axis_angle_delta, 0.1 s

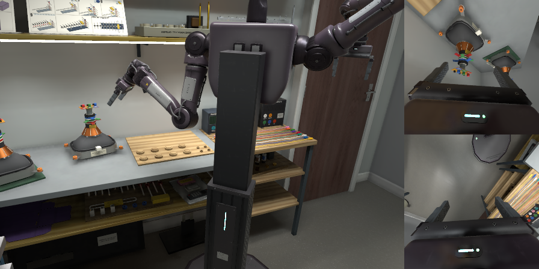R 286 -362 505, 0 0 -100, 19 98 0, 110. L 73 672 320, -14 60 -79, -97 -23 0, 110. Base. Camera -1006 -219 661, 87 34 -36, 38 -93 3

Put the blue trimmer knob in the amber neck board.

done
